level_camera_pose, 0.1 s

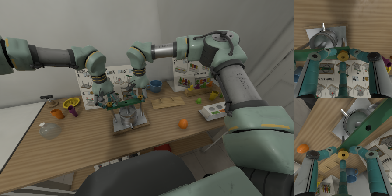R -36 384 419, 0 100 0, -50 0 86, 38, tips 0 -27 147, 24 14 147, -23 13 146. L -203 385 363, -1 100 0, -72 -1 -70, 39, tips 0 28 146, 24 -14 147, -24 -14 147. Base. Head -16 43. Camera 594, 0 69 73, 100 0 0
R491596355500600500450500586038t500500500i500500500m500500500 L449596341499600500428499430039t500500500i500500500m500500500 B500500500 E500500

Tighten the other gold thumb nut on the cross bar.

R491596355500600500450500586019t500509499i491494498m508495499 L449596341499600500428500431022t500489501i496503500m509505500
